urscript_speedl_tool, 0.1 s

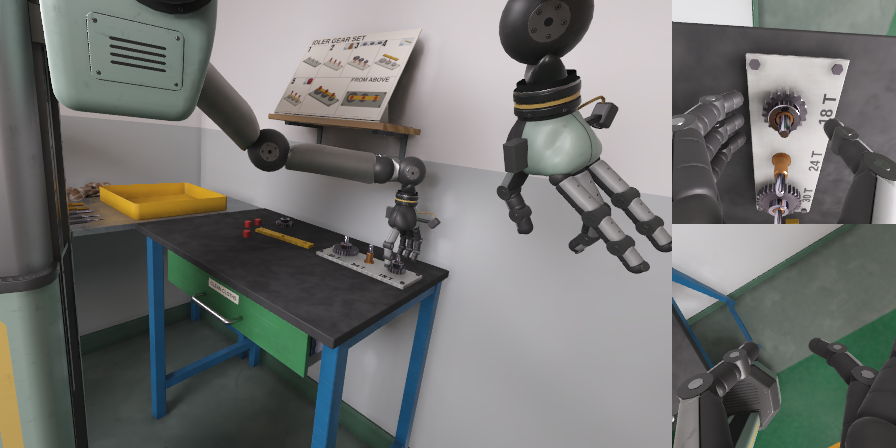R 274 88 409, 38 91 18, 42 1 -91, 50, tips 0 -35 145, 23 102 129, 0 33 147, -23 103 129. L 205 309 890, 2 100 0, -66 2 -75, 80, tips 0 50 145, 23 -47 147, 0 -48 146, -23 -47 147. Base. Camera 1153, 3 25 97, 99 -11 0

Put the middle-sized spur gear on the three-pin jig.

speedl(in_tool([0.000, 0.000, 0.000, 0.00, 0.00, 0.00]), a=5) # right
rq_move(154) # right
set_thumb([0.000, 0.000, 0.000]) # right
set_index([0.000, 0.000, 0.000]) # right
set_middle([0.000, 0.000, 0.000]) # right
set_ring([0.000, 0.000, 0.000]) # right
speedl(in_tool([-0.102, 0.002, -0.042, 0.00, 0.00, 0.00]), a=5) # left
rq_move(94) # left
set_thumb([0.000, 0.000, 0.000]) # left
set_index([0.000, 0.000, 0.000]) # left
set_middle([0.000, 0.000, 0.000]) # left
set_ring([0.000, 0.000, 0.000]) # left
set_base([0.000, 0.000, 0.00])
